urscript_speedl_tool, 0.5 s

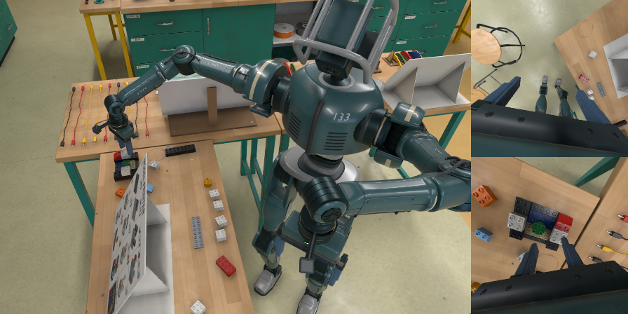R -423 961 1050, 0 100 0, -72 0 69, 46. L 153 673 384, 0 100 0, -84 0 55, 110. Base. Camera 1044, 1 69 72, 100 -1 0

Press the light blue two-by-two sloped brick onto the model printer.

speedl(in_tool([-0.011, -0.062, -0.004, 0.00, 0.00, -0.74]), a=5) # right
rq_move(149) # right
speedl(in_tool([0.000, 0.000, 0.000, 0.00, 0.00, 0.00]), a=5) # left
rq_move(0) # left
set_base([0.000, 0.000, 0.000])
